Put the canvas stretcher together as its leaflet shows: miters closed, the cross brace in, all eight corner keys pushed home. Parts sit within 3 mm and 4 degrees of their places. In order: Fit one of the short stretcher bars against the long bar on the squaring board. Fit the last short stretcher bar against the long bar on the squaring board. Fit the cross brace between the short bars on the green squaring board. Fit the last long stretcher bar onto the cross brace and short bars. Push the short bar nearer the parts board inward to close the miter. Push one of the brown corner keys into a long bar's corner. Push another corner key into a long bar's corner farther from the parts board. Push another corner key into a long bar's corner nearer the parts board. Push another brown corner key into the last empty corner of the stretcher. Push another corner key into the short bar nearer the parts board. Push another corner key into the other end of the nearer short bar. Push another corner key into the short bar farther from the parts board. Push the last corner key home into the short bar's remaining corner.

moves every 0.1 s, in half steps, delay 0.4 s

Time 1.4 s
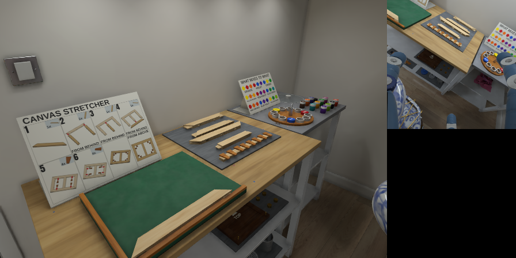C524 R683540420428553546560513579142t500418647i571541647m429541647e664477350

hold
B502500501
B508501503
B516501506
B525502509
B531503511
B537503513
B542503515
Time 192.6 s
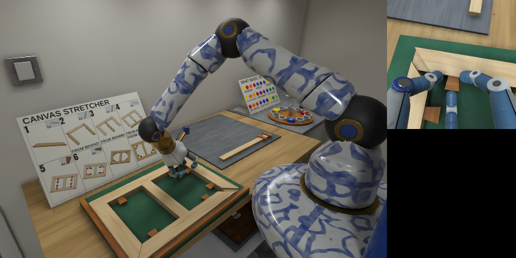C524 R493615431537580547543530415031t500476647i520511647m480512647e525505410

hold
hold
R499494498t500498500i502501500m498501500
R498488497t500492500i507504500m493504500
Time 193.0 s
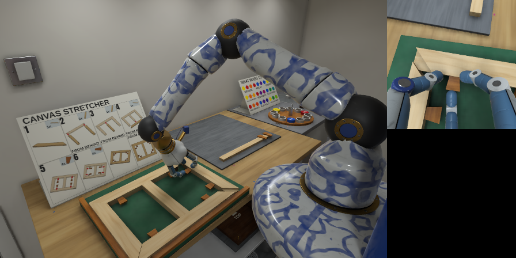C524 R493615432537580547543530415031t500476647i520511647m480512647e526506411

R495478496t500487500i512507500m489506500
R497472495t500484500i515509500m486508500
R505480497494502506500t500487499i512507500m488507500
R518492498487504513500
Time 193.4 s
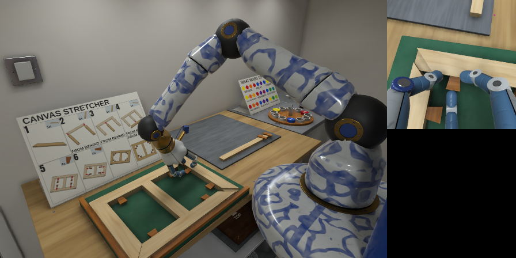C524 R493614432537580547543530415033t500475647i521512647m479513647e526506410

R529496500483506518500
R535496498478506522500t500499500
R537496497477506523500
R537496497476508521500
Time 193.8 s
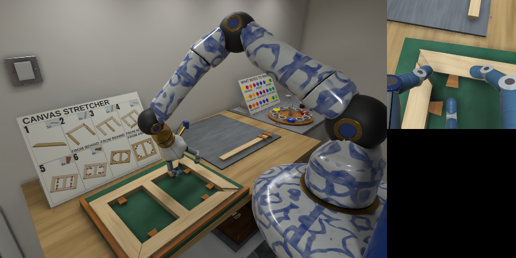C524 R493610431535582544541529414067t500458647i536521647m464521647e528502410

R537496497476508521500
R535496498474508522500
R538496499474508522500
R536498500476508521500
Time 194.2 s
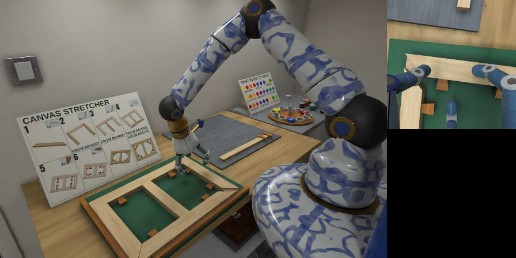C524 R500610430523593529533521408071t500456646i538522647m462522647e541494415

R531498499479506519500
R524500501483504514500
R513518501490502507500e529518522
R504534499
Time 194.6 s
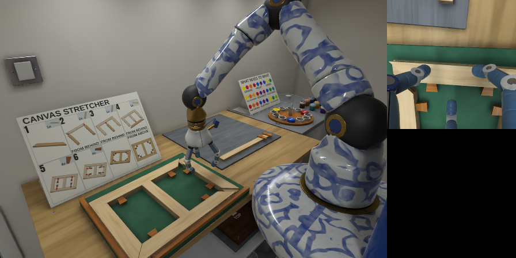C524 R508609429508599511525508403072t500456646i538522647m462522647e558489420

R500536500
R500526500
R500516500
R499510498
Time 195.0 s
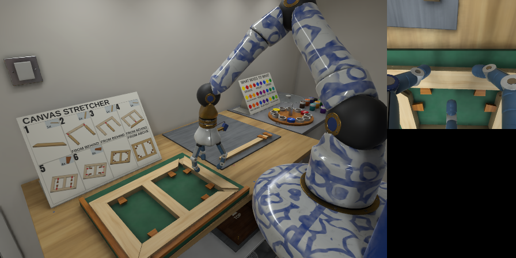C524 R512612428500600500522500402072t500456646i538522647m462522647e569490424

R495504496
R494500494
R493498493
R492500491
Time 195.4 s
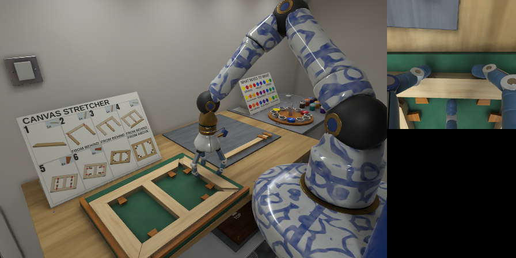C524 R512617428500600500522500402072t500456646i538522647m462522647e566494426

R492500491
R492500491
R492498491
R492498491
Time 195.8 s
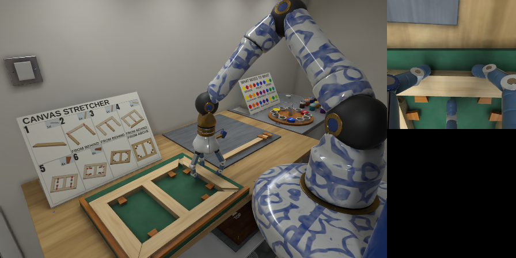C524 R510618426500600500522500402072t500456646i538522647m462522647e565494426

R492500491498500501500
R493500490
R492500491
R492500491
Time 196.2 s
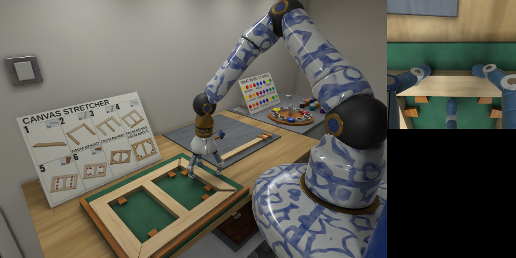C524 R508618425500600500522500402072t500456646i538522647m462522647e563494425

hold
hold
hold
R502498503
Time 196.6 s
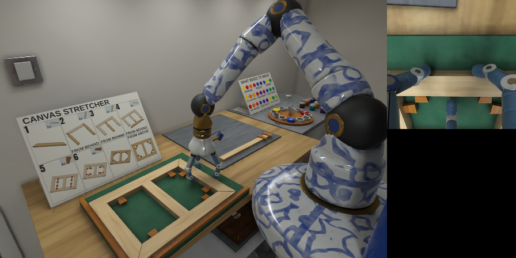C524 R507618423500600500522500402072t500456646i538522647m462522647e562494425

R505494504502500499500
R503484498511500488500
R501478490519500478500
R497478481524500472500
R501480468524500472500
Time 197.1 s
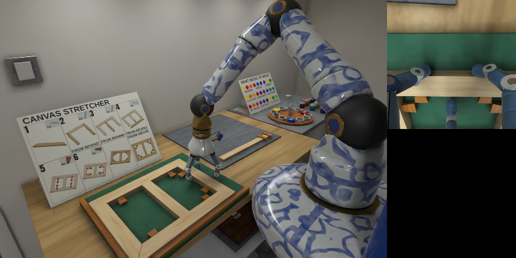C524 R506618423500600500522500402072t500456646i538522647m462522647e561494425

R508488451521500477500e445492460
R518498437513500484500e455496468
R523508444507500493500e470498477
R523514456502500496500
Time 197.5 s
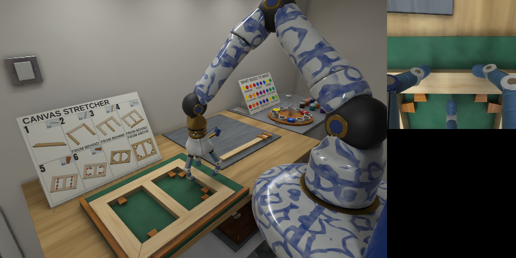C524 R507614421513598512523509403072t500456646i538522647m462522647e552490418

R521514469
R513510484
hold
hold
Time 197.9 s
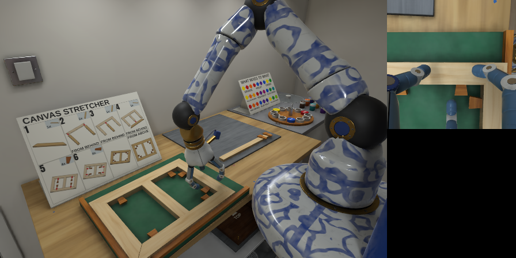C524 R510612410524594523524517405072t500456646i538522647m462522647e543488411

hold
R502500499
R503502498
R502500496
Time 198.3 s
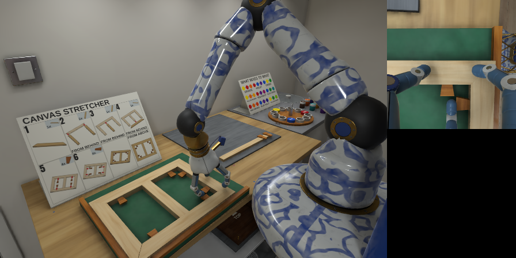C524 R513615406525594523524517405072t500456646i538522647m462522647e541489410

R499500496
R498500497
hold
hold
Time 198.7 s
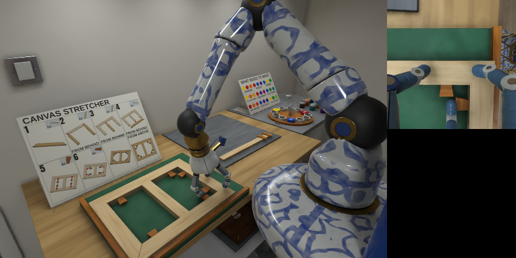C524 R514615406525594523524517404072t500456646i538522647m462522647e541489410

hold
hold
R498498501
R495494503
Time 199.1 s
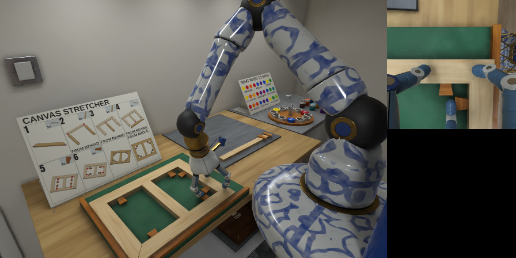C524 R513615405525594523524517404072t500456646i538522647m462521647e541489410

R494480506
R497468507501500502500t500503500i498499500m503499500
R509472513502504506500t500508500i493496500m507496500
R518482524502510513500t500512500i490494500m510494500
R534482544501518526500t500512500i490494500m511493500
R554478563502526535500t500511500i490494500m510494500
